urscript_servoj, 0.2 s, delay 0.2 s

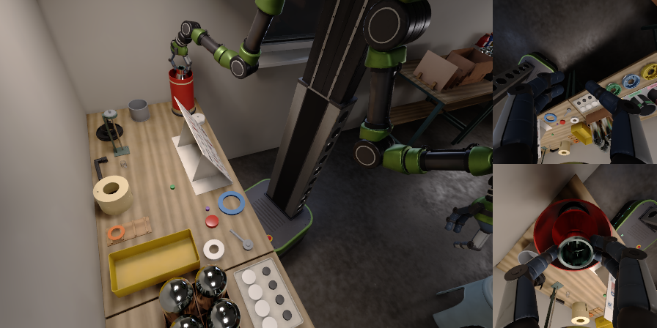R joints 79 9 94 18 -67 152, 205 -707 275, 0 0 -100, -60 80 0, 42, tips 0 -30 145, 12 30 147, -12 29 147. L joints 87 14 119 31 -104 144, 164 665 451, 0 0 -100, 82 57 0, 32, tips 0 25 145, 12 -24 146, -12 -24 146. Torso joints 799. Base. Camera 858 510 1041, -49 -46 -74, -76 64 11
servoj([1.3823, 0.1561, 1.6447, 0.3125, -1.1741, 2.6518]) # right
rq_move(170) # right
set_thumb([0.000, -0.030, 0.145]) # right
set_index([0.012, 0.030, 0.147]) # right
set_middle([-0.012, 0.029, 0.147]) # right
servoj([1.5098, 0.2511, 2.0728, 0.5470, -1.8097, 2.5120]) # left
rq_move(190) # left
set_thumb([0.000, 0.025, 0.145]) # left
set_index([0.012, -0.024, 0.146]) # left
set_middle([-0.012, -0.024, 0.146]) # left
set_torso([0.799])
set_base([0.000, 0.000, 0.0000])

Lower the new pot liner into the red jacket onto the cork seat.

servoj([1.3811, 0.1561, 1.6451, 0.3121, -1.1735, 2.6531]) # right
rq_move(164) # right
set_thumb([0.000, -0.032, 0.145]) # right
set_index([0.012, 0.033, 0.147]) # right
set_middle([-0.012, 0.032, 0.147]) # right
